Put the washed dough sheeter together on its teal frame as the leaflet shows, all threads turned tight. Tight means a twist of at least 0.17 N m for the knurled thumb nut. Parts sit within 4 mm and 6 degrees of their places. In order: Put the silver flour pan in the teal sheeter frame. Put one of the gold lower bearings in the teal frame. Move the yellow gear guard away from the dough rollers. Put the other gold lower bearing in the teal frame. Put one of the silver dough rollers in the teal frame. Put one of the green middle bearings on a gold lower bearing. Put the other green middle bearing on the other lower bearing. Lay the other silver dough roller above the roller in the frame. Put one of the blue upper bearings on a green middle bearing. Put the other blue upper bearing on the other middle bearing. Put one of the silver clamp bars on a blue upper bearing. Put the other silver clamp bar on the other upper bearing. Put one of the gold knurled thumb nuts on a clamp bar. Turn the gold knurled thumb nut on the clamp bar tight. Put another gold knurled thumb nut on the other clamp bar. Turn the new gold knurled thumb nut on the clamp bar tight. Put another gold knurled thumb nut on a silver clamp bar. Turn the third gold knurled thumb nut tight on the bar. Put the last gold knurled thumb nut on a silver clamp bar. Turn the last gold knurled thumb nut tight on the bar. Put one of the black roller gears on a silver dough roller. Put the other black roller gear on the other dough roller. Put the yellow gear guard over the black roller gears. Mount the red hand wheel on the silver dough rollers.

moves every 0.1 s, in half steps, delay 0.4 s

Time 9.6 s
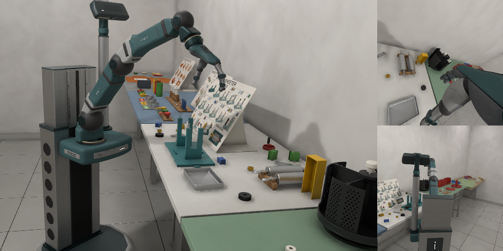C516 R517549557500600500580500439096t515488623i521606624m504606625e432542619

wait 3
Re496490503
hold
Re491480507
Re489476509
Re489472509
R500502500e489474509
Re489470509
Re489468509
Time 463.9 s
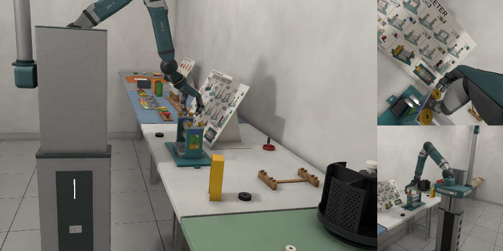C516 R506594644502600494595500531033t514523624i521571625m504570625e449459628

R500500500500500500500t500505500i500494500m500494500
R500500500506508503500t500505500i500500499m500494500
R500500498509516505500t500499500m500494500
R500500496515522506500t501510497i500491498m501496498
R500500496517526506500t502519494i499484496m501495497
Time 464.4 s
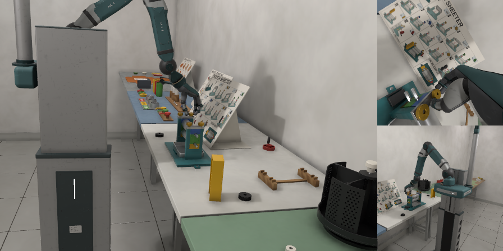C516 R506594644510598483588500548021t515529625i521566626m504564626e449459629

R500500496517526506500t502518494
R500500496517526506500t503520493i499485495m500494497
R500500496518526504500
R500500496518526502500t505519494
R500498496518528502500
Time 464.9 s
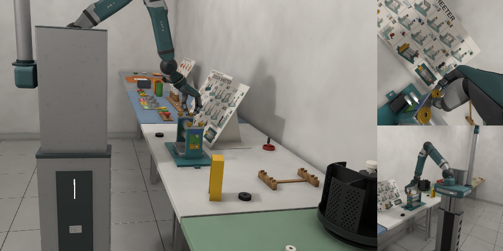C516 R506595644502600494595500530016t514531624i521564626m504560625e449459628

R500500496520528502500t507522492i499484494m501493497
R499500494520528500500t508524491i498483494m501492497
R499500494520526498500t510527489i498482493m501491496
R498500496520526498500
R498500496516520500500t512527489
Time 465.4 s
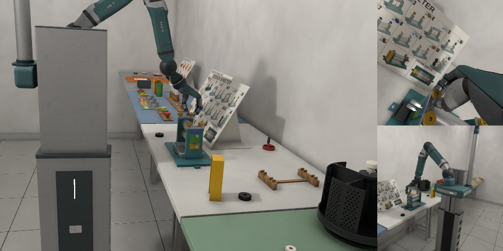C516 R506594644499599511600500505015t511532624i522562625m504560625e450459627

R500500496508510499500m500489495
hold
R500500498t514526489
hold
Rt508514496i499491497m500495498
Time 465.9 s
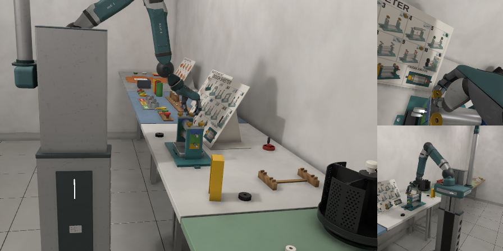C516 R506594644504596527599500484014t509533623i522562625m505562625e451460626

R500498500t499500500i500499500m500500501
R500498502496494502500t500498500i500502500m500502500
R502500502486482502500t501496500i500504500m500504500
R502500502480474502500t503491500i500509499m500508499
R502498504480472502500t505491501m500508500
R500498504480472500500t505495501i499504500m500505500
R498500504480472498500m500501500
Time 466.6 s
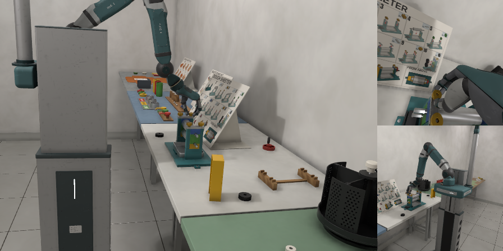C516 R506594644503597524599500488018t508530623i522564626m504563626e450460627

R500500504480472498500
R500500504480472498500t501501500
R499500506482472496500
R497500506483472494500t501500500
R498500504481472494500
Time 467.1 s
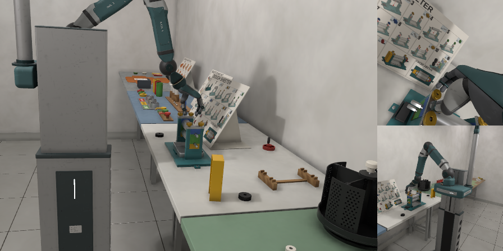C516 R506594644500600505599500514034t514522624i521571625m504571625e449459628

R498502502481472494500
R498502504483472492500t500505500i500496500m500495500
R496502503483472490500
R496500502485478490500i500495500m500495500
R498500502493488495500t500504500i500495500m500495500
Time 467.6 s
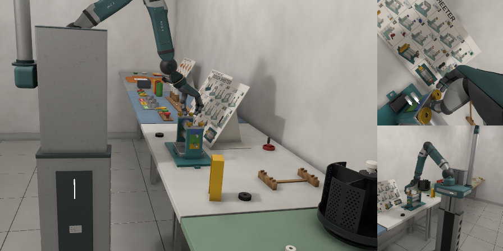C516 R506594645506599487591500541033t515523624i521571625m504571625e449459629

R500500500500500500500t500504500i500495500m500495500
R500500500505508505500t500504500i500495500m500495500
R500500498509516507500t500504499i500497499m500499499
R500500496515522508500t502514496i500491497m500496498
R502500496517526508500t503524491i499485494m500492496
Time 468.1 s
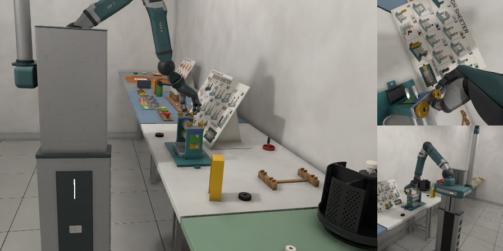C516 R506595645516596478582500557021t515529624i521565625m504564625e449459630

R502498496517526508500t504526490i499483494m500490496
R502498496517526506500t504526490i499482494m501489496
R502498496517528506500t505525490m501489496
R503498494517528506500
R503498494518528504500t507526490
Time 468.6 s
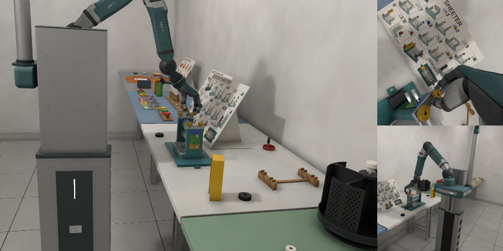C516 R506595645506599487591500541016t514532624i521563625m504563625e449459629

R501498494518528502500
R501498494518528502500
R501498492518528502500t510526489
R501498492520528500500
R501498492520528498500t513526490
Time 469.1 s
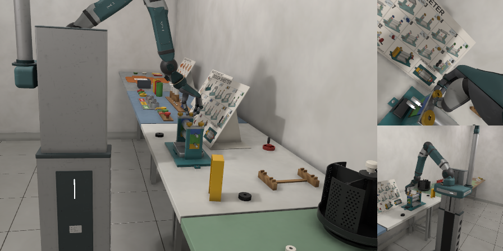C516 R506595645499600504599500516015t511532624i522561625m504562625e450459628

R499498490520528498500
R501498492516522498500
R501498492t516526490i497484493
R501498494
hold
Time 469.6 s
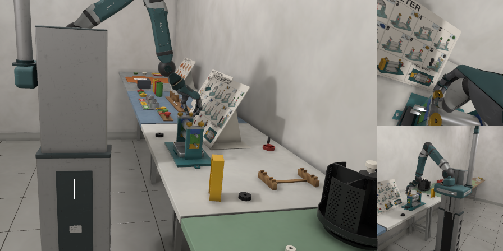C516 R506595645502597522600500491014t508533623i523560625m504563625e450460627

hold
R500498500t508514496i499491497m500495498
R502498502500498500500t501500500i501500500m500499500
R502498502490488501500t500498500i500502500m500502500
R502498504482478502500t501496500i500504500m500504500
R500500504478472501500t503492500i500509500m500509500
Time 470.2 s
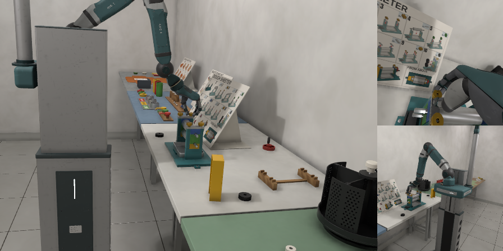C516 R506594644504596527599500484015t510532623i521562625m504562625e451460627

R500500504478470501500t505492500i500508500m500508500
R500500504478470499500t504495501i500504500m500504500
R498500504480472498500t503499501
R498500504480472498500
R498500504480470496500
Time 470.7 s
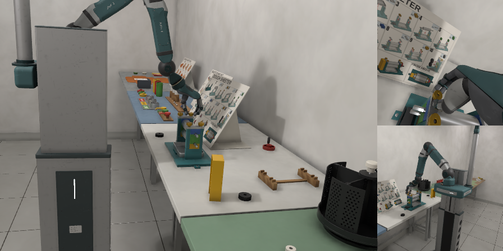C516 R506594645500599514600500502029t511525624i522569626m504569625e450459627

R498500504481470494500
R498502504481470494500
R498502504481470492500
R496502503481470490500t501506500i499494500m500495500
R496502503481472490500
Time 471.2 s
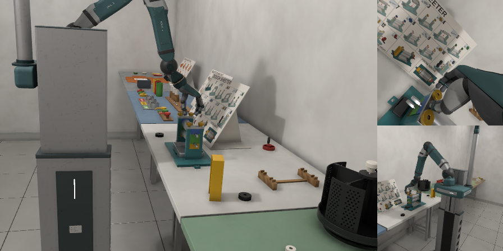C516 R506594645502600495595500530034t514522625i522571626m504571625e449459629

R496502503483474490500t500506500i500494500m500495500
R496500502489482493500t500505500i500494500m500495500
Rt500505500i500494500m500495500
R500500500504504502500t500505500i500499500m499500500
R502500498509512505500t500505498i500494498m500498499
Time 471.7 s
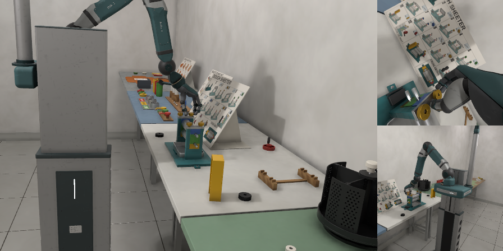C516 R505595645514597479583500555024t515527625i521566626m504567625e449459630

R502500496513520508500t502516495i499488496m500495498
R504500498517528510500t503525490i499481493m501491496
R504498497521530511500t503527489i499480492m501490496
R504498497519530510500t504528488m500490496
R504498497519530508500t505527489
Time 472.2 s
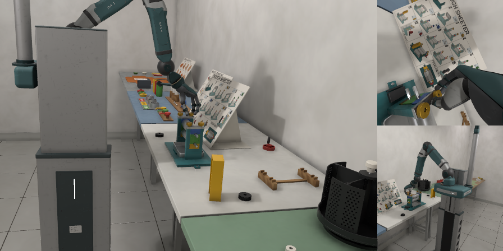C516 R505595645514597479584500554018t515531625i521563626m504565625e449459630

R503496494519530506500
R503496494520530504500t507528489i497484494
R503498494520530502500
R503496494522530503500
R503496492520530502500t510528488i499483493
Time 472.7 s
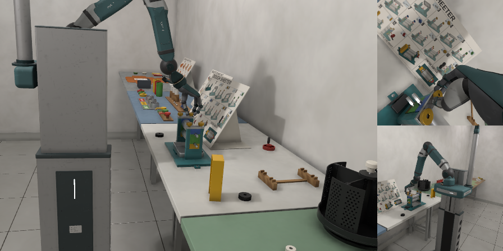C516 R506595645501600495596500529014t512532624i523559625m504564625e449459629

R503498492512518501500
Rt513528489i498484493m501489496
hold
hold
Rt507515496i499492497m501494498
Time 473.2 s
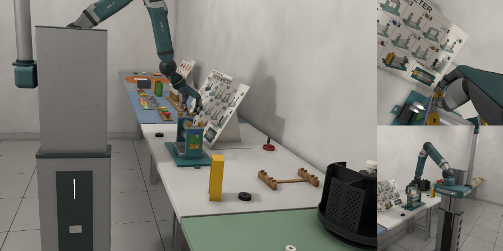C516 R506595645499599514600500503013t509533624i522558625m503564625e450460628

R503498494t500501500i501500500m500499500
Rt500498500i501502500m500502500
Rt501497500i501504500m500504500
R500496496t502490500i500512500m500510500
R500492498t505489499i500514499
R498480500t505492500i498510499m501504500
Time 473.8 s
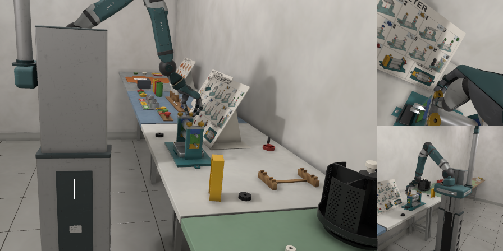C516 R506595645499599514600500502016t509531624i523560626m503565625e450459627

R494466499t504498500i498503500
R474464495494492499500
R453470492488482499500t501494500i500506500m500506500
R443478491484478498500t500493500i500507500m500507500
R447484492484478498500m500506500
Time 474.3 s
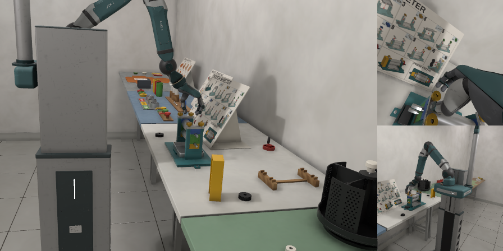C516 R506591645500599514600500502039t514520624i522574625m504574625e447456627

R459490493488484499500
R470492496492488501500
R484496498
R494498499
R500500500500500500500
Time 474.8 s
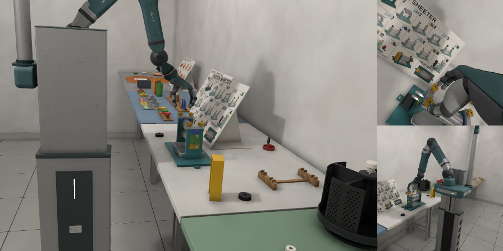C516 R494585642500600503598499518051t515514624i521580625m504580625e438449625

hold
B501500501
B510500511
B525501527
R497500508 B539502544
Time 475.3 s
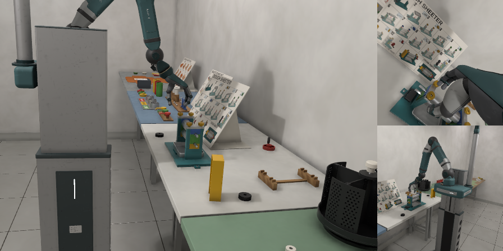C516 R491584641500600500598500522052t515513624i521581625m504581625e436448625

B547502551
B547502550
B539502543
B524501528
hold
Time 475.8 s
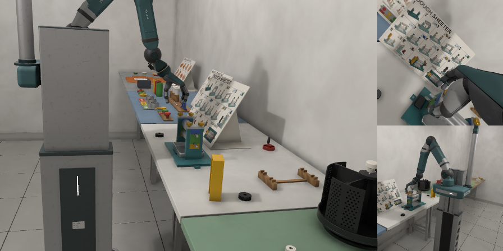C516 R483584664500600500595500531052t515513624i521581625m504581625e429448645

R503500494
hold
R500500502
hold
hold
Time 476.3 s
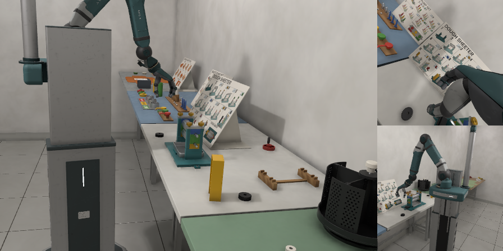C516 R472584686500600500591500541052t515513624i521581625m504581625e423448659

hold
R498520500
R494542499
R492564497
R493578495
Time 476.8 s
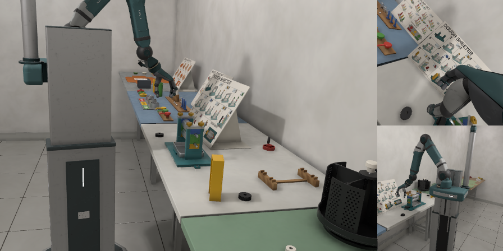C516 R473584686500600500591500541052t515513624i521581625m504581625e423448659

R491588495
R489590495
R490586497
R490576497
R492560497
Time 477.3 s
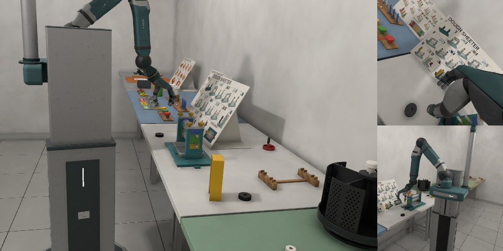C516 R471599685500600500591500541052t515513624i521581625m504581625e437462666

R496542498
R498522498
hold
hold
hold
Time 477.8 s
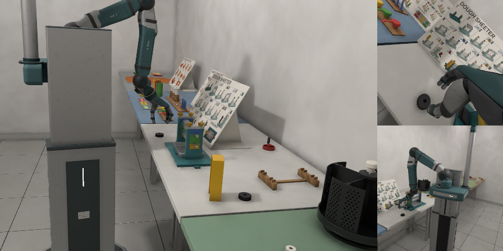C516 R469620684500600500591500541052t515513624i521581625m504581625e448480671

R498518500
R498538502
R500542502
R500540500t501501500i500499500
R498532500t501506500i500497500m500499500
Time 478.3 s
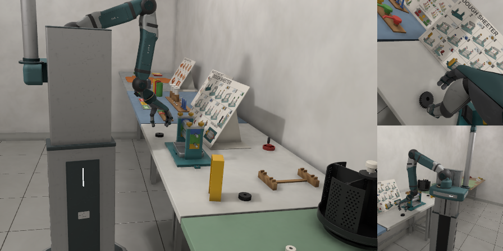C516 R469623684500600500591500541052t515513624i521581625m504581625e449482671

R500524500t500501500i500499500m500500501
R500516500t500505500i500497500m500498500
R500508500t500498500i500500501
R500504500i500501500
Ri500501500
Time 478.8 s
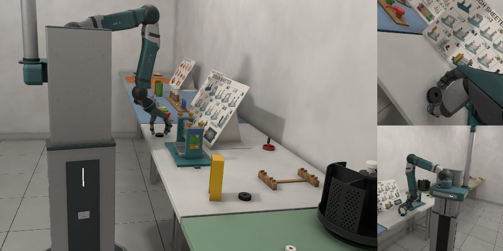C516 R468633684500600500591500541048t515517624i521579625m504580625e452492673

Rt500504500i500494499m500495500
Ri500495500
Ri500495500m500495500
Rt500504500i500496500m500495500
Ri500495500m500495500
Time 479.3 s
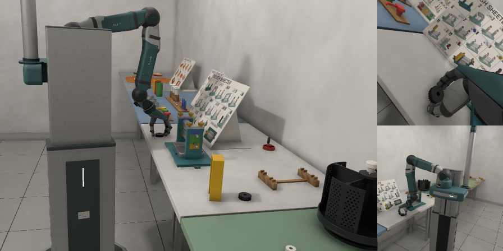C516 R469634684500600500591500541047t515516624i521577625m504578625e453494673

Rt500503500i500495500m500495500
Ri500498500m500499500
Rt501511498i500494498m500498499
Rt501519496i500489497m500496498
Rt501521495i499488497m500494498
